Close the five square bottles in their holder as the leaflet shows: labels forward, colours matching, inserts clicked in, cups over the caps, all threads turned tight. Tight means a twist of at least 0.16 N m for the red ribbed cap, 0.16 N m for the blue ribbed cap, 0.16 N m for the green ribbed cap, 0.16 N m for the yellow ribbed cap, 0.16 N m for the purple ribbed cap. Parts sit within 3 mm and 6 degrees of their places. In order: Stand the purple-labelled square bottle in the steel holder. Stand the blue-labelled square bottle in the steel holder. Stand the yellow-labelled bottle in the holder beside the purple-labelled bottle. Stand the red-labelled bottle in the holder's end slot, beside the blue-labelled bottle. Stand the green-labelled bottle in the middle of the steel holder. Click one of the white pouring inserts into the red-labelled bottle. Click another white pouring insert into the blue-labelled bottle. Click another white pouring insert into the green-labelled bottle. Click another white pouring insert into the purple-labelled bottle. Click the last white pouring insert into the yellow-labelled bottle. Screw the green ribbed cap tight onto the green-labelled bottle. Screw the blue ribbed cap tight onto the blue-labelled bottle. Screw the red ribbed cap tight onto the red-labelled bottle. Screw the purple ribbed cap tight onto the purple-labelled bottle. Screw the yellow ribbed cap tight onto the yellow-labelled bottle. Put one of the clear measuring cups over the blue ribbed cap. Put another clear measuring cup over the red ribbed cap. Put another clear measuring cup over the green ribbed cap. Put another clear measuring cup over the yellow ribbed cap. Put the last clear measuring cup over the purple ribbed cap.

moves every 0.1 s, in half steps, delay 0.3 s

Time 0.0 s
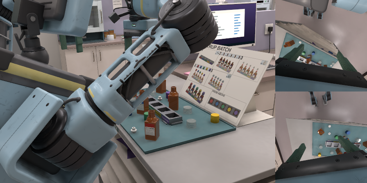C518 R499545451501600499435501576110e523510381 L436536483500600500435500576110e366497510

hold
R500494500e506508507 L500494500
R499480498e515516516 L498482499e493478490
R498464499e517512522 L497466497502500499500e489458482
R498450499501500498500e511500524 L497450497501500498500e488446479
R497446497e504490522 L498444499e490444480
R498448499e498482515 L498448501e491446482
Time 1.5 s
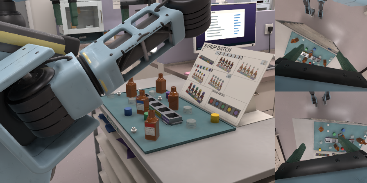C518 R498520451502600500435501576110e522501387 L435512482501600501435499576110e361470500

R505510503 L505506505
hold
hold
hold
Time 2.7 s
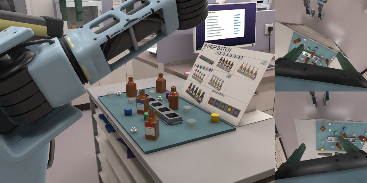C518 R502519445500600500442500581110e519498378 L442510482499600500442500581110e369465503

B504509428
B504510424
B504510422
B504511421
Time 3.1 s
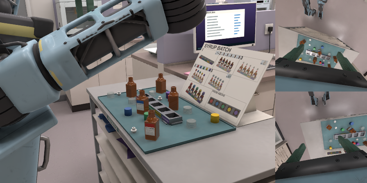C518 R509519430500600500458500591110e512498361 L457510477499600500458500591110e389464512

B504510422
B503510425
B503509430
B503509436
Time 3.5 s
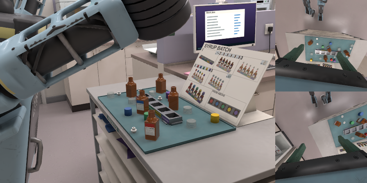C518 R512519410500600500481500598110e499498341 L473510468500600500481500598110e415464517

B503508443
B502507452
B502505462
B501503473
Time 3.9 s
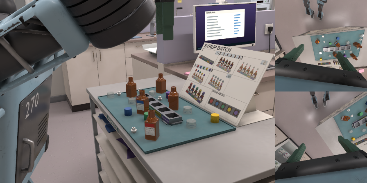C518 R511519392500600500500500600110e485498328 L484510457500600500500500600110e437464517

B501502484
hold
hold
hold
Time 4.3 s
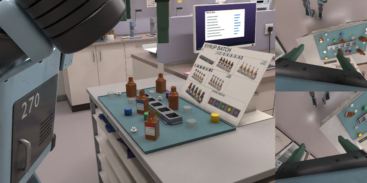C518 R510519385500600500509500600110e478498323 L488510452500600500509500600110e447464516

hold
hold
hold
L501500504
L505498509499498498500
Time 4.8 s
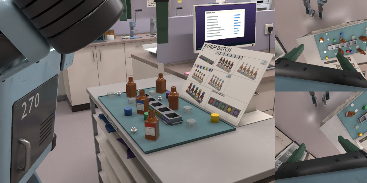C518 R510519385500600499509501600110e478498323 L488510452500600500509500600110e447464516

L509496516501494496500
L511492524503492495500e483496507
L514490534502490493500e476496509
L516488541502488491500e473498514
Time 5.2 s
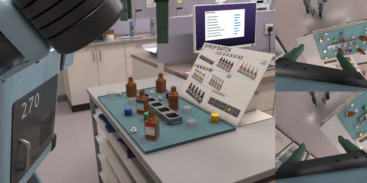C518 R510519385500600499509501600110e478498323 L489510453501600500507499600110e447465517

L518488549502484491500e471500517
L520484557502482491500e466500518
L519486565501482489500e462504521
L517484574503480489500e459506524
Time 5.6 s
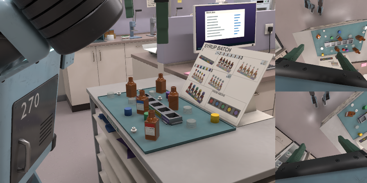C518 R510518385500600499509500600110e478498323 L493508462507600502498498600110e441464520

L514482584503478489500e455508525
L511484590501476489500e452510528
L509486597501476489500e451514531
L504488603501474489500e449518531
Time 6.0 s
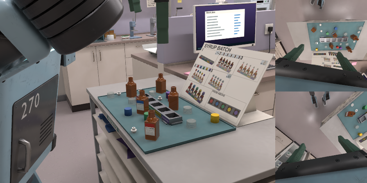C518 R510518385500600500509500600110e478498323 L496504478514599505482498598110e432466525

L498494609499472490500e449524531
L493498612499472490500e447528534
L487502614498474492500e449532533
L483510613498474494500e451536533
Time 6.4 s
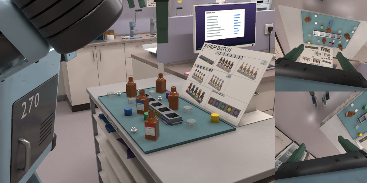C518 R510519385500600500509500600110e478498323 L497502499520598507464500593110e421470532

L478522612496474495500e455542532
L475528609495476495500e455544532
L472536606495476497500e461548532
L470544600496478499500e465550531
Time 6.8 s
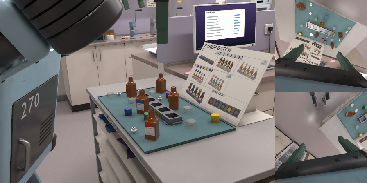C518 R510519385500600500509500600110e478498323 L494504524524597509447505584110e411478539

L472554591494480502500
L474560584493482504500
L476566576493484506500e482556524
L478570567493486506500e486558525
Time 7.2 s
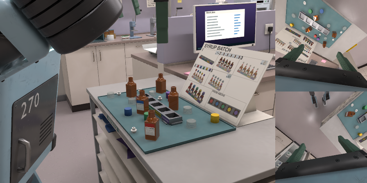C518 R510518385500600500509500600110e478498323 L487514545524597508434510574110e403489546

L481574557493488506500e492558523
L485574550494490508500e495554520
L489576541494494508500e503552518
L492572531496496507500e502550516
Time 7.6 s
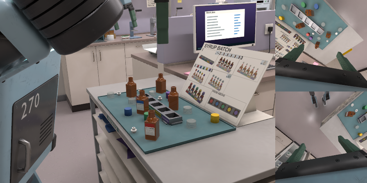C518 R510518385500600500509500600110e478497323 L483529559519598504426512566110e400502551

L495570524496496509500e508546514
L497566520496498509500e512542511
L502562514498500509500e515540510
L505556511498500509500e515536508
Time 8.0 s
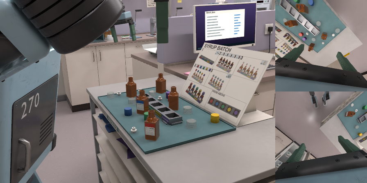C518 R510518385500600500509500600110e478498323 L481544567513599501423510563110e400512554

L505550509500502506500e515532508
L505548505500502506500e514530506
L507542502500502506500e514522504
L507538502500502506500e516522504
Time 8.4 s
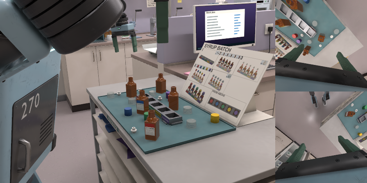C518 R510519385500600499509501600110e478498323 L482557569507600499423506563110e404520556

L506530500502502506500e516520504
L506526500502504506500e513516502
L504520499e513510502
L504516499501502502500e509506502
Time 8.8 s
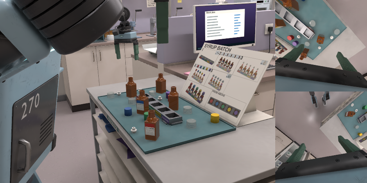C518 R510518385500600499509500600110e478498323 L483565570503600499424503564110e407525557

L502510499501502502500e509506502
L502508499
hold
L500502500
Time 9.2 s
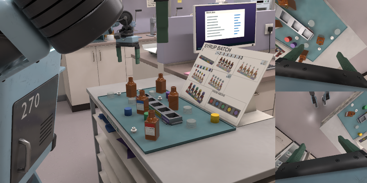C518 R510518385500600499509500600110e478498323 L484569570500600500425500566110e408527558

hold
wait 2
L504510499
L508526498501500502460
L508550498501498502460
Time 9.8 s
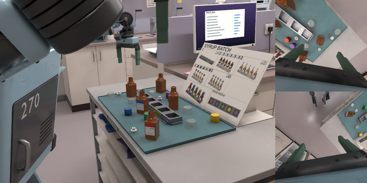C518 R510519385500600499509501600110e478498323 L484569570500600500425500566110e409527558

L504568499500498500460
L500560500502500499473
L500540500
L500520500
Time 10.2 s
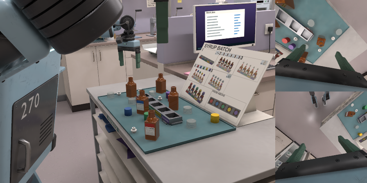C518 R510519385500600499509501600110e478498323 L485577569499600500425500566086e409527558

hold
hold
hold
hold
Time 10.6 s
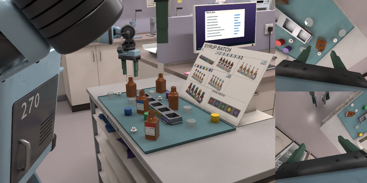C518 R510519385500600499509501600110e478498323 L485585569499600501425499566066e409527558

L500514500
L499528498498498499500
L499540498
L499546498e504506501
L500544500e504508501
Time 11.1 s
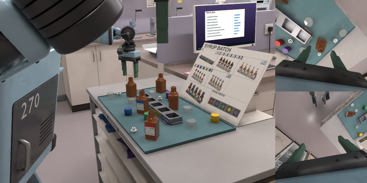C518 R510519385500600499509501600110e478498323 L485588569500600500424500566066e409527558

L502538499e504506501
L500534500
L500530500
L498526501
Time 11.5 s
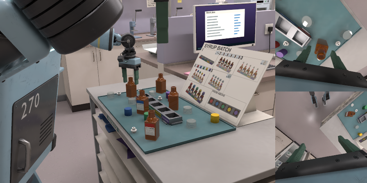C518 R510519385500600499509501600110e478498323 L485597569500600500424500565066e410528558

L500520500
hold
hold
L500500500500500500467
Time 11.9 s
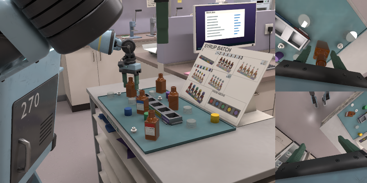C518 R510519385500600499509501600110e478498323 L485602569500600500424500565066e411528558

hold
hold
hold
L500500500
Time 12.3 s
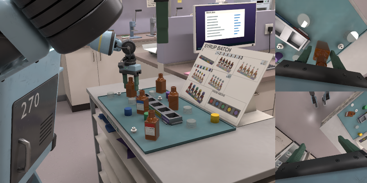C518 R510519385500600499509501600110e478498323 L485603569500600500424500565048e411528558

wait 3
L500484500
L501464498
L505432490500496500500
L509408481500490500500
